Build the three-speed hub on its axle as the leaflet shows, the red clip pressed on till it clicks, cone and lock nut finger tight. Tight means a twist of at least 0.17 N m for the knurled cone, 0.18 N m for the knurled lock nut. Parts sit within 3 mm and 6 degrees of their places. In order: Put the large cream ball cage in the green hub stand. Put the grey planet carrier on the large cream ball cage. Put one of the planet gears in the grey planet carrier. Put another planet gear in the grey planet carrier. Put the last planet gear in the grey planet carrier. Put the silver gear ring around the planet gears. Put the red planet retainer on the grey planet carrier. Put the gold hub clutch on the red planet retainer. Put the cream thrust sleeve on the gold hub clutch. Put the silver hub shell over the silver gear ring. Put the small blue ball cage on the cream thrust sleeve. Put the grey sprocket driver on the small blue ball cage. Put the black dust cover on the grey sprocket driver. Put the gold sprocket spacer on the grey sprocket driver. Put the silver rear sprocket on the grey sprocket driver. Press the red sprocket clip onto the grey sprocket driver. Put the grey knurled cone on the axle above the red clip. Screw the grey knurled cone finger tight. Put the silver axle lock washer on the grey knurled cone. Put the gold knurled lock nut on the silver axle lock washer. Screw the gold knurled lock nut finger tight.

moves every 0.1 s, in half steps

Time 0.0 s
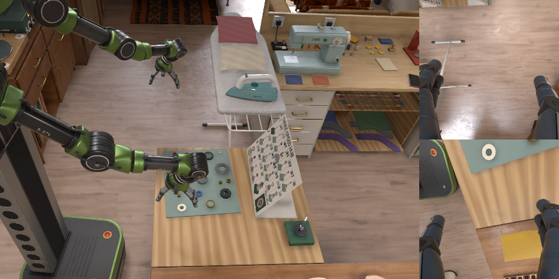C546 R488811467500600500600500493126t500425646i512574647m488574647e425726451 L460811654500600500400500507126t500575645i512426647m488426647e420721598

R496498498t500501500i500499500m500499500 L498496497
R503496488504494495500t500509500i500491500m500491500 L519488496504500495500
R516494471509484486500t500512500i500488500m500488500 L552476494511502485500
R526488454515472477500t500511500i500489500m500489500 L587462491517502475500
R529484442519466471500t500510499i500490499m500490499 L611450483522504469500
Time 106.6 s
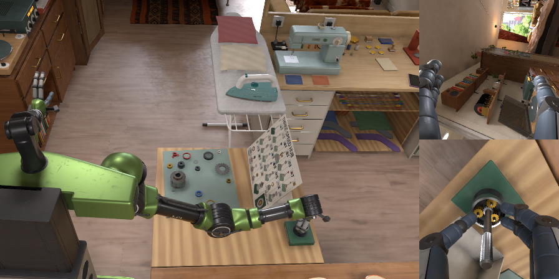C546 R622843465500600500447501415033t500474645i512524647m488524647e527798438 L342758571503468595501595532126t500575645i512426647m488426647e339834468

hold
hold
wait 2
Rt500505499i500496499m500497499
Rt500500499i500501499m500501499
Rt500497500i500504500m500504500
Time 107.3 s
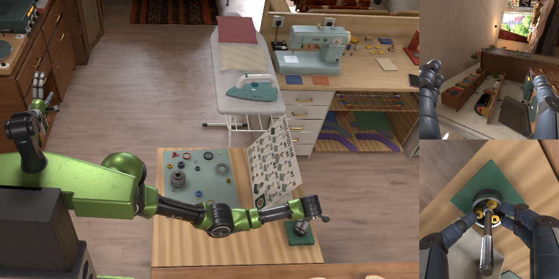C546 R622844465500600500447501415034t500474645i512525646m488524646e527799438 L342758571503468595501595532126t500575645i512426647m488426647e339834468

Rt500496500i500505500m500505500
Ri500504500
Rt500499500i500502500m500502500
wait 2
R498480497
R498462497
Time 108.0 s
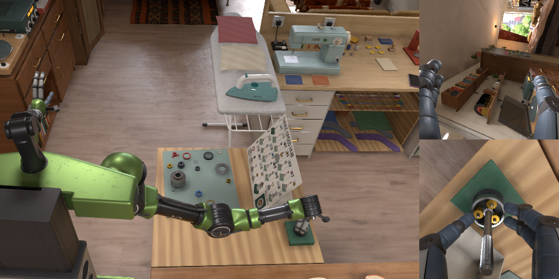C546 R621843465500600500447501415041t500470645i512529647m488529647e527799438 L342758571503468595501595532126t500575645i512426647m488426647e339834468

R498434497
R498416497
R499398498
R493392498t500504500i500496500m500496500
R475402496500498500500t500505500i500495500m500495500
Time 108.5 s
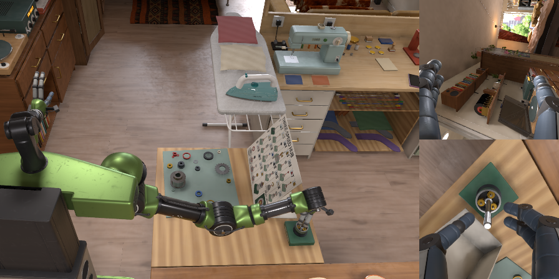C546 R622828465501600501447501415040t500471645i512528647m488528647e529795438 L342758571503468595501595532126t500575645i512426647m488426647e339834468

R449422491500496500500i500495500m500495500
R411452491500492500500t500505500i500495500m500495500
R381474490500490500500t500501500i500499500m500499500
R362490494501488502500t500507498i500495499m500495499
R352500501500488503500t500502500i500497500m500498500
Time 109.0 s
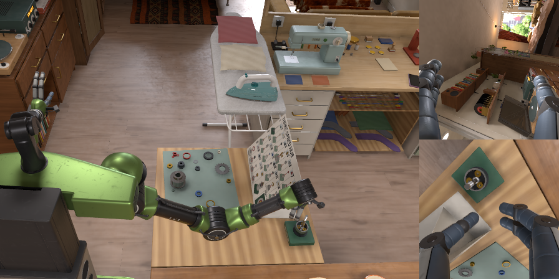C546 R606819463502600501451502413028t500477645i512522646m488522646e522805437 L342758571503468595501595532126t500575645i512426647m488426647e339834468

R348506509500488503500t500507498i500494498m500494498
R347508515500490503500t500499501i500500501m500500501
R348510522500490503500t500505499i500496499m500495499
R350512528500490503500t500497501i500502501m500501501
R350514535500490503500
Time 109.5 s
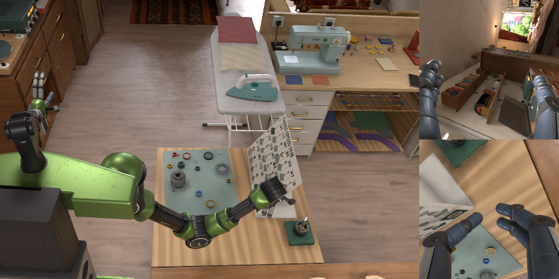C546 R579820466502600501457501410018t500482644i512518646m488517646e506821438 L342758571503468595501595532126t500575645i512426647m488426647e339834468

R352514541500490503500
R354514547500490503500
R357516552500490503500m500501500
R360516560500488503500
R364518565501486502500
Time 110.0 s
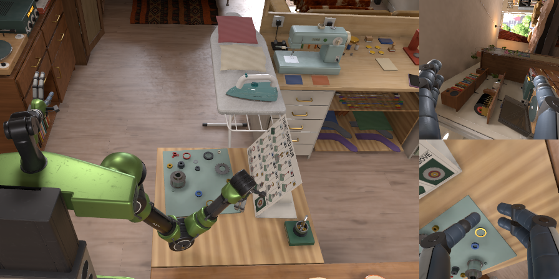C546 R552823475501600500463500407024t500479645i512520646m488520646e490831440 L342758571503468595501595532126t500575645i512426647m488426647e339834468

R367518572501484502500
R369518576501484502500
R374518582501484502500
R378518587500482500500
R384518592500482500500
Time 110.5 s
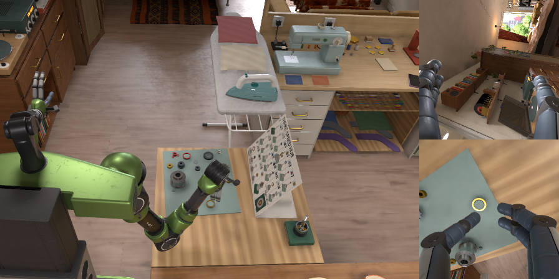C546 R527827490501600500473501404024t500479645i512520646m488520646e475836443 L342758571502468595501595532126t500575645i512426647m488426647e339834468

R388520597500482500500
R393520601501484502500
R397522607501484502500
R403522611501484502500
R406524616501484502500
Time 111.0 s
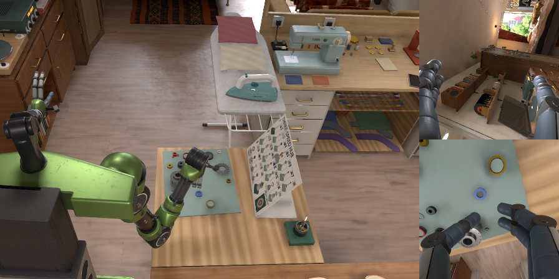C546 R507831510501600500483500401024t500479645i512520646m488520646e466838447 L342758571502468595501595532126t500575645i512426647m488426647e339834468

R413524618501484502500
R418524622501486502500
R423526625503486500500
R428526629503486500500
R435528632503486500500
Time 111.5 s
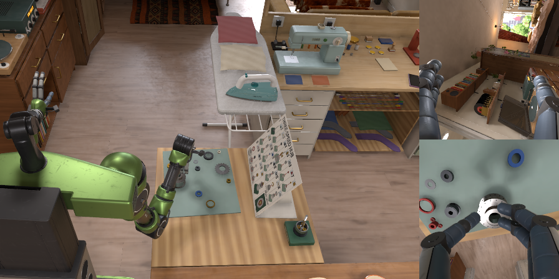C546 R492836533500600500493500400024t500479645i512520646m488520646e462836456 L342758571502468595501595532126t500575645i512426647m488426647e339834468

R441530632502486499500
R448532635502486499500
R455536635503486500500
R463542636503486500500
R470550628503486500500
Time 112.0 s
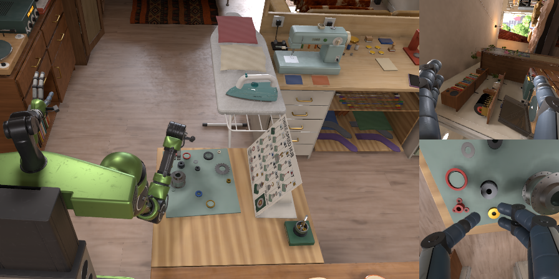C546 R482843559500600499502499400024t500479645i512520646m488520646e461830470 L342758571502468595501595532126t500575645i512426647m488426647e339834468

R481558606503488500500
R489560577503490500500
R495548544
R500528520
hold
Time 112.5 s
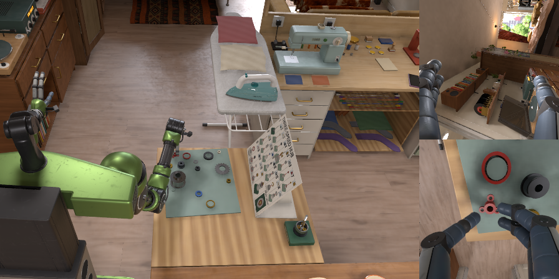C546 R479853574500600500509500400024t500479645i512520646m488520646e461826477 L342758571503468595501595532126t500575645i512426647m488426647e339834468

hold
hold
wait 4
R502498499
hold
hold
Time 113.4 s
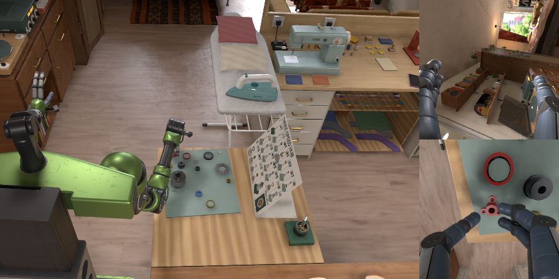C546 R479853574500600500509500400024t500479645i512520646m488520646e461826477 L342758571503468595501595532126t500575645i512426647m488426647e339834468

hold
hold
R499502496
R499506496
R499514496
R499518496
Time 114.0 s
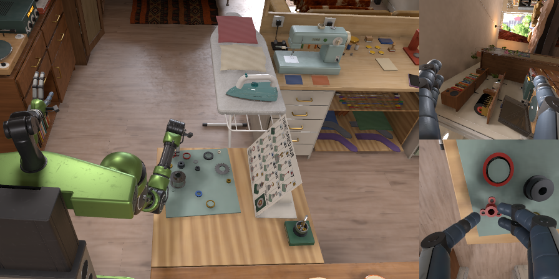C546 R479854574500600500509500400024t500479645i512520646m488520646e461827477 L342758571503468595501595532126t500575645i512426647m488426647e339834468

R499520496
R498520497
R499516498
R499512498
hold
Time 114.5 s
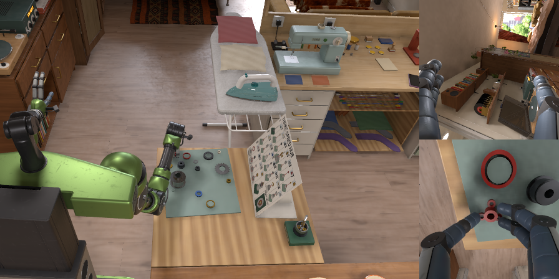C546 R479858573500600500509500400024t500479645i512520646m488520646e461827475 L342758571503468595501595532126t500575645i512426647m488426647e339834468

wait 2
Rt500503500i500496500m500496500
Rt500504500i500495500
Rm500496500
Rt500504500i500495500m500496500
Rt500504500i500495500m500496500
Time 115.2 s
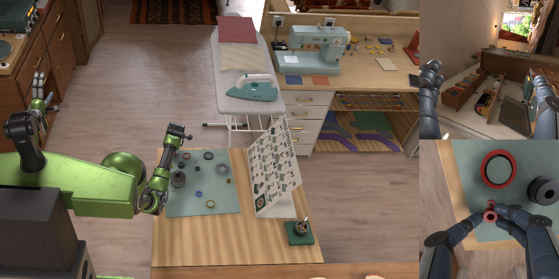C546 R479858573500600500509500400015t500483645i512515647m488516646e461827475 L342758571503468595501595532126t500575645i512426647m488426647e339834468

Rt500504500i500495500m500496500
Rt500501500i500495500m500496500
Rt500501499i500498499m500499499
Rt500505498i500496498m500497499
Rt500507498
Ri500496498m500496499
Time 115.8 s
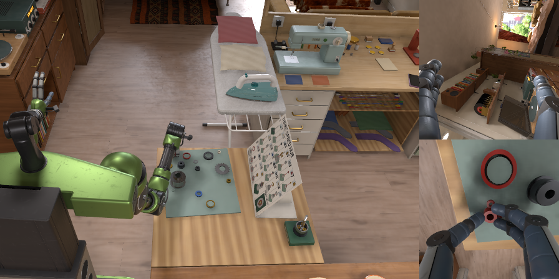C546 R479858573500600500509500400010t500486645i512512647m488513646e461827475 L342758571503468595501595532126t500575645i512426647m488426647e339834468

hold
Ri500495498
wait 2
R499490498
R499478498
R500460497500502500500
R502446496500504500500
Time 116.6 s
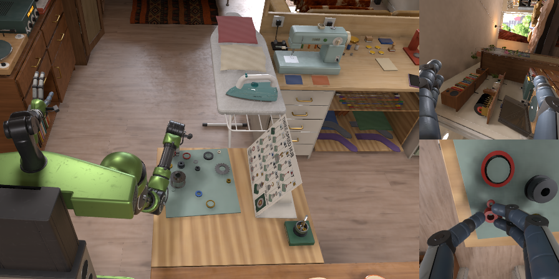C546 R479855573500600500508500400010t500486645i512512646m488513646e461827476 L342758571503468595501595532126t500575645i512426647m488426647e339834468

R507428490500508500500
R515412479500512500500
R530398460500514500500
R546392441500516500500
R562398422500518500500
